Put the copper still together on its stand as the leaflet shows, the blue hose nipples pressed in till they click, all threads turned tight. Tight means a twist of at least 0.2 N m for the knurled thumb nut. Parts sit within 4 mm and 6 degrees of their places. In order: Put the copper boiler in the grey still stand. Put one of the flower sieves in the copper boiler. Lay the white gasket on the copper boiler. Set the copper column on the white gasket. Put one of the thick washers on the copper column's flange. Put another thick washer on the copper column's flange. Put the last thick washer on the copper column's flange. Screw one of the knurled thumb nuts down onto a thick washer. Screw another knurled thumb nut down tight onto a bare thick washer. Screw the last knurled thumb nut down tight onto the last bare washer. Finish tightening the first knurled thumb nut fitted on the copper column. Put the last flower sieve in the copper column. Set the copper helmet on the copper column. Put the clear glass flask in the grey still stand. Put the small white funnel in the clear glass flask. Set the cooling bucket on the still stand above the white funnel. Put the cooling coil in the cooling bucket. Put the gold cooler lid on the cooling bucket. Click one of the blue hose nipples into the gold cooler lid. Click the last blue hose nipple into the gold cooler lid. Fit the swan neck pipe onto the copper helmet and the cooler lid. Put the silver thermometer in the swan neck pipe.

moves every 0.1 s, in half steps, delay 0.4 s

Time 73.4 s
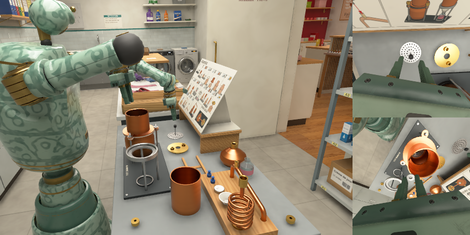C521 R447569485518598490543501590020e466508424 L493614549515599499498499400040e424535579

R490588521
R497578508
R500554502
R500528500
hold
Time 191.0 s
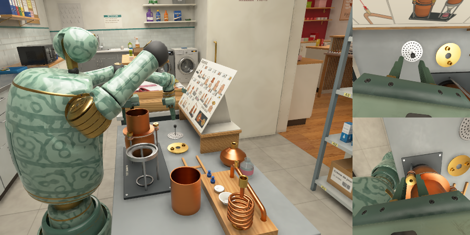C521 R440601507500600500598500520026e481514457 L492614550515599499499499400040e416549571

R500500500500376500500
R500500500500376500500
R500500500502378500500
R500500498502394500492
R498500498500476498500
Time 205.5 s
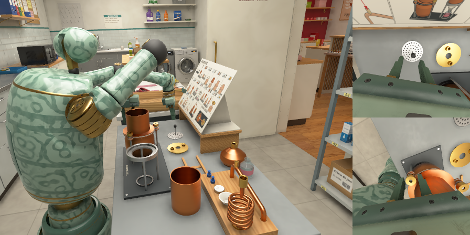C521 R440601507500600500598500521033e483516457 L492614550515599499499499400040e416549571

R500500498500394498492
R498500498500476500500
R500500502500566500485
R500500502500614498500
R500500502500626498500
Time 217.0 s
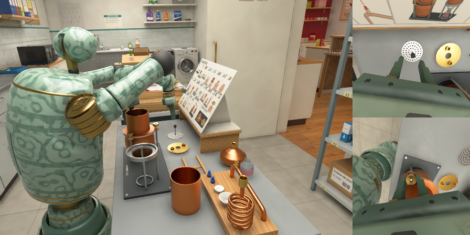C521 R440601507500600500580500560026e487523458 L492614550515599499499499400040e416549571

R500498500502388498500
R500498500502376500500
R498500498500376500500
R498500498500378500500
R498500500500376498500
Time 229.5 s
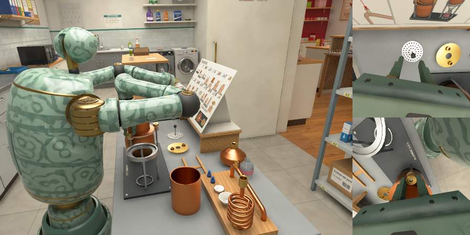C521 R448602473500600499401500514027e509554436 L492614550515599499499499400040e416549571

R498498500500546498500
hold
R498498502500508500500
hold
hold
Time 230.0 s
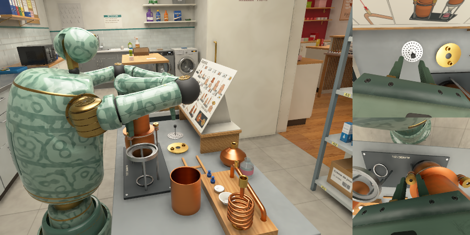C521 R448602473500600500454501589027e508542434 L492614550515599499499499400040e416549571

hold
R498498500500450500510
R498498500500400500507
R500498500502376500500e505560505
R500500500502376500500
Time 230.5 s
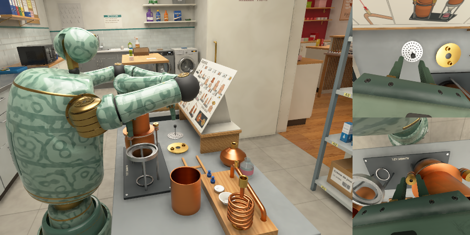C521 R448602472501600499463501593026e508541434 L492614550515599499499499400040e416549571

R500500500500378500500
R498500500500378500500e496556511
R498500500500378500500
R498500498500394500492
R500500498500470500500e495514503
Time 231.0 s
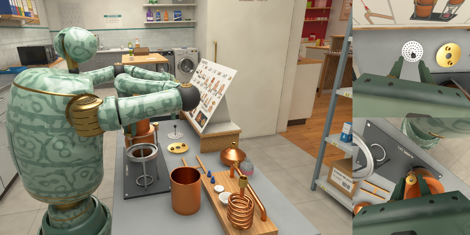C521 R448602473501600500408500539033e509551435 L492614550515599499499499400040e416549571

R500500500500554500479
R500500500500600498500
R500498500500610498500e505450493
R500498500500608500500
R500498500500610500500
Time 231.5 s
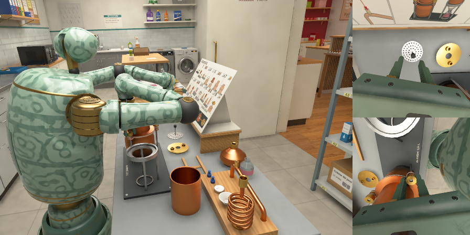C521 R448602473500600500410500456027e508562437 L492614550515599499499499400040e416549571

R500498500500610500500
R500498500500604500500e497454491
R500498500500576498500
R498498500500544498500
R498498500500520500500
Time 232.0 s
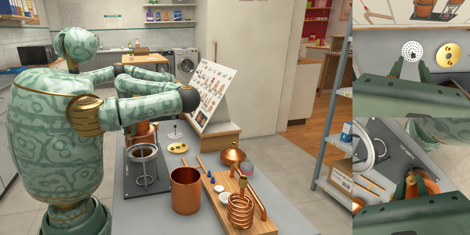C521 R448602473501600500411501545026e509550435 L492614550515599499499499400040e416549571

hold
hold
hold
hold
R498498500500502500510 L503516496
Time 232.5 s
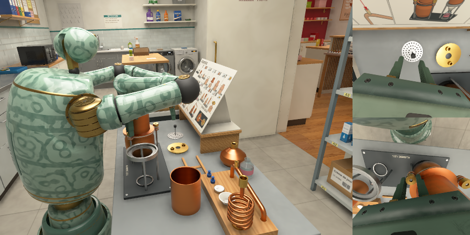C521 R448602473501600500449501586026e508542434 L492614550515599499499499400040e416549571

R498498500500502500508 L506534491
L506548489
R500496500500500500500 L506554491500500498500
R498486500 L503548494
R498476500 L500534498
R498468500 L500516498
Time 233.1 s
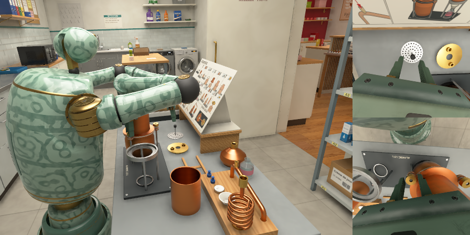C521 R448602473501600500450501587034e508542434 L493618550514599499499499400040e417551570

R498466498 L500504498500500500460
R500466498
R500466500
R498462500
R498462500
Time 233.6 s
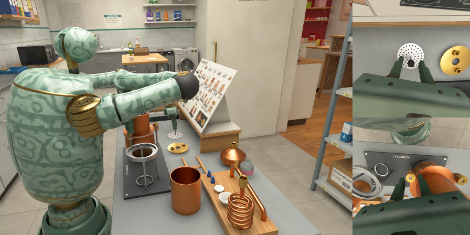C521 R448597473501600500450501587034e508539434 L494628548515599499500499400040e418558569

R498460500
R502458500
R508448499500504500500
R520442499502510500500
R547448500504520503500
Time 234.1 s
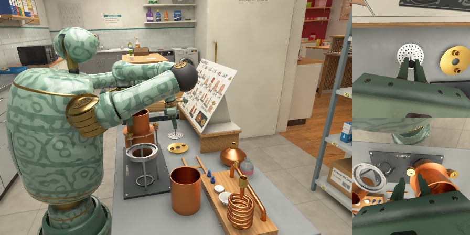C521 R448588473501600500450501587034e506531431 L494628548515599499500499400015e419558569

R571462502504528503500
R587480503506534503500
R593492504506536503504
R595502502505538505500
R597508503505540505500
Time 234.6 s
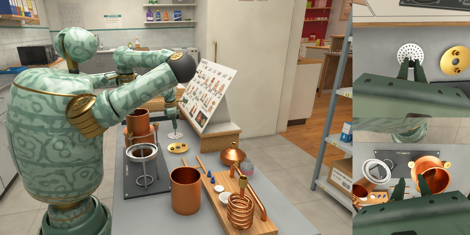C521 R453575473500600501457499590034e505523423 L494628548515599499500499400015e419558569

R595514502505540505500
R595518504503538505505
R595524504503538505500
R595526504505538505503
R595530502505538507500
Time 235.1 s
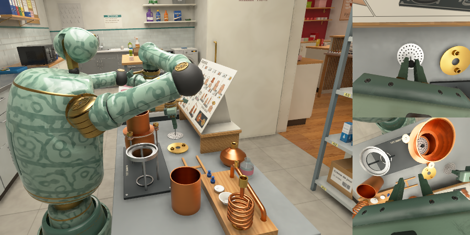C521 R477573474496600507488493599038e509529406 L494628548515599499500499400015e419558569

R595530502503538507500
R595534504503538507500
R597538505503540507504
R595540504503540507500
R595542504503538509500
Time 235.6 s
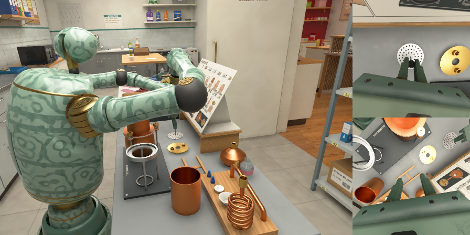C521 R501579474493599512523490597046e511538397 L494628548515599499500499400015e419558569

R595546504503538509500
R595548504503538509500
R595548504503538509500
R594550506503538509500
R590552506503536509500
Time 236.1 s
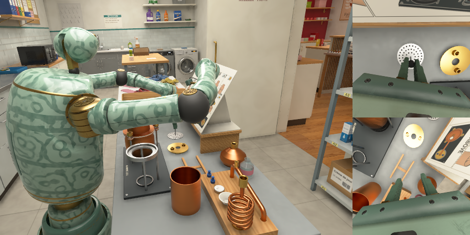C521 R526588475490598517555491583050e512546397 L494628548515599499500499400015e419558569

R584548504503534509500
R566538503501528508500
R546526504499520504500
R522514504500510500500
hold
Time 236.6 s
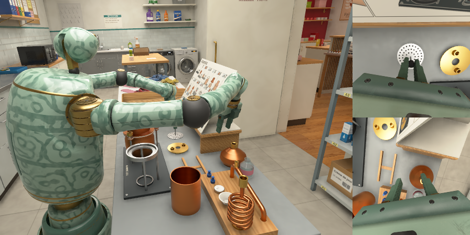C521 R551601476487596523580497560050e514553407 L494628548515599499500499400015e419558569

hold
R500500500
hold
hold
hold
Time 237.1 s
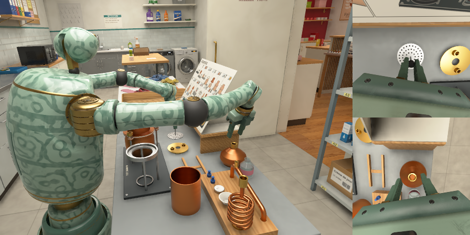C521 R562607476486596526588500548050e513556416 L494628548515599499500499400015e419558569

L496480497
L495458495
L488430486
R498498500 L480412476
L474402465
L467402458
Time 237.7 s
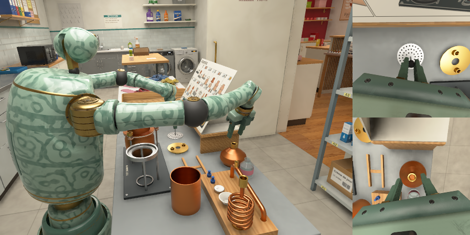C521 R562607477487596525588500548050e513556417 L494627548515599499500499400015e418557569

L465404453
L464404451e485428491
L464402449e484426487
Re500500500 L462402449e482430485
L464404451e483436483
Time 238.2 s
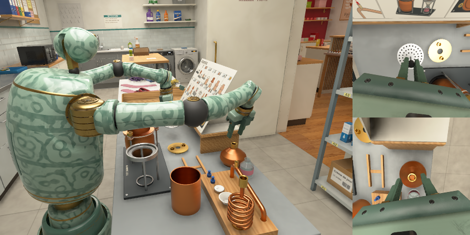C521 R562607477486596525588500548050e513556417 L489606542515599499500499400015e415544571

L462406449e479432478
L463406447
L461410445
L456420438500502500500
L451440431
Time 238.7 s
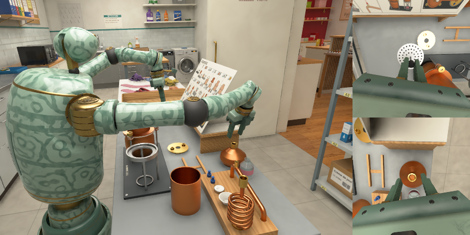C521 R562607477486596525588500548050e513556417 L479581529515599499499499400015e410526568

L445470421
L440500414
L440520414498502502500
L445528421
L456526438
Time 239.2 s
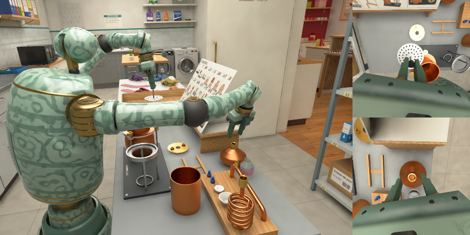C521 R562607477486596525588500548050e513556417 L469560515516599499499499400015e405510561

L469520456
L484510477
L493502493
hold
hold
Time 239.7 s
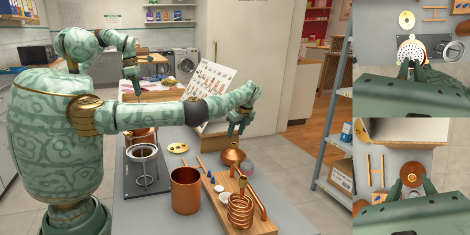C521 R562607477486596525588500548050e513556417 L455564495515599499498499400015e405504554

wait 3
L498510500
L498520502502500500500
L500526502
L498528500
L498538498
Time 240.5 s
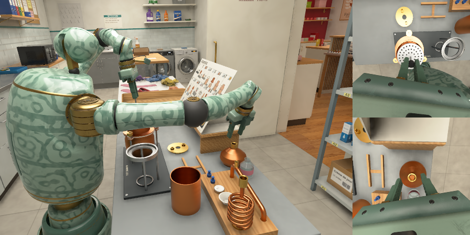C521 R562607477487596525588500548050e513556417 L453566492515599498498499400015e406503553

L498550500
L498556500
L498556500
L498556500
L498550500
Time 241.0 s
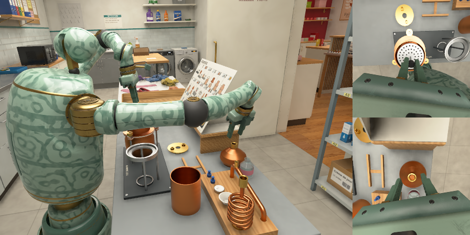C521 R562607477487596525588500548050e513556417 L453573492514599499498499400015e409506553

L500538500
L498526500
L498512498
hold
hold
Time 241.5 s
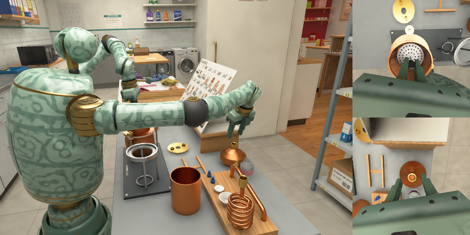C521 R562607477487596525588500548050e513556417 L453588492514599499498499400015e414512554

hold
hold
R498516500 L498500500500500500519
R498534498
R498548498
R498550498500500500500 L500496500
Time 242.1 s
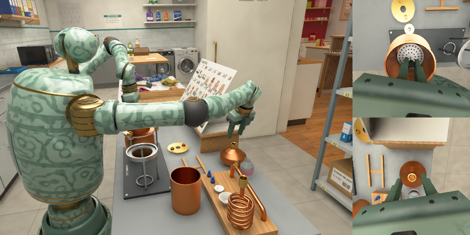C521 R562607477487596525588500548050e513556417 L453591492514599499498499400015e416514554

R498544498 L500482500
R500532498 L500466500
R500516500 L498452500
R498504500500500500460 L498446502
R498498500500500500460 L500444510502506500500
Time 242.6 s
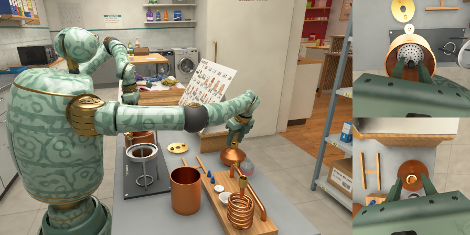C521 R561617476486596525588500548050e513561416 L453591492514599499498499400034e416514554

R498498500500500500468 L505450519502514502504
L509462530503522505500
L511476542503528505519
L512486549505534505500
L512490551505536505517
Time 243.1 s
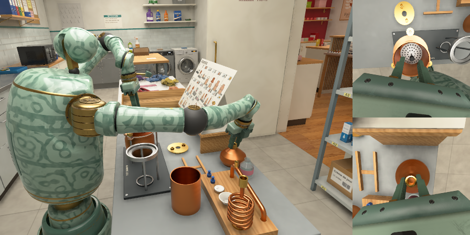C521 R561621476486596525588500548027e513563417 L453578494514599499495500400034e411509555

L513494551505536505500
L513498551505536507516
L512504551503536507500
L512512551503536505515
L512532551503536505500
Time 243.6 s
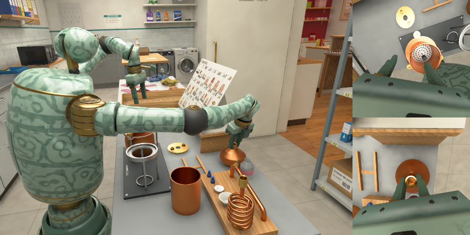C521 R561621476486596525588500548027e513563417 L456573505510599499467502406071e407513562

L513554551503536505500
L512574549503534505500
L512588549503534505500
L511590544501532504500
L509584540501530504500e501580520
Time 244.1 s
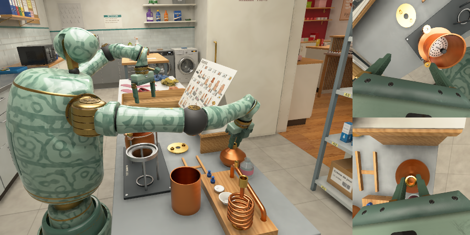C521 R561621476486596525588500548027e513563417 L460578519505600498438502422102e406523569

L505564529502522502500
L503544519500514502500
L502522511500508500500
hold
hold
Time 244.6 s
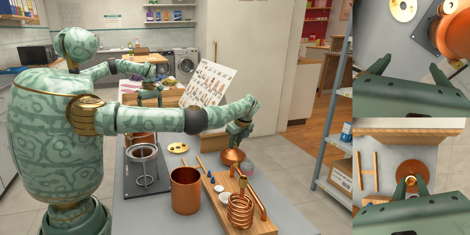C521 R561621476486596525588500548027e513563417 L463600530500600499418499443102e407543576

hold
L498498498
hold
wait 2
R496480497
R490460496
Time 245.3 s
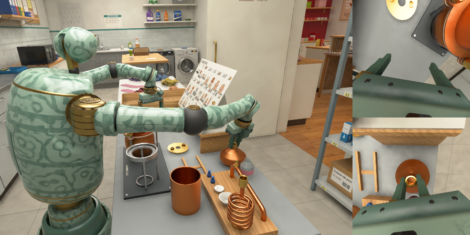C521 R561621476486596525588500548027e513563417 L463604532500600499415499447102e407548577

R475434492500502500500e504462456
R456420482e503456436
R439418475500504500500e499458423
R426422473502506500500e494462418
R417428475502506502500e490464427
R415428477500504502500e487464437
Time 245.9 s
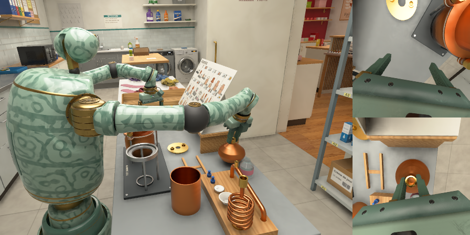C521 R558612475487596525588500547027e513559413 L463604532499600499415499447102e407548577

R416428483500504502500e485464447
R413426487500506500500
R412428491500506502500
R411426497502506502500
R410430503502506500500
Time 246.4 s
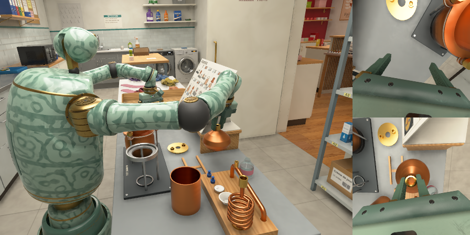C521 R539593469488596526591500542027e512549393 L463604532499600499415499447102e407548577

R409430509500506500500
R410432515500506502500
R409434521500506502500
R410438527500506500500
R409440531502506500500
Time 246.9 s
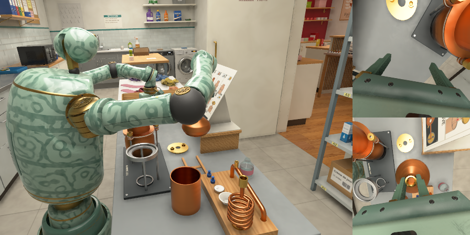C521 R516576468490596527593499537027e508540385 L463604532499600499415499447102e407548577

R410444539502506500500
R411448545502506500500
R412462554500506500500
R412476560500508502500e480444568
R418498563502508502500
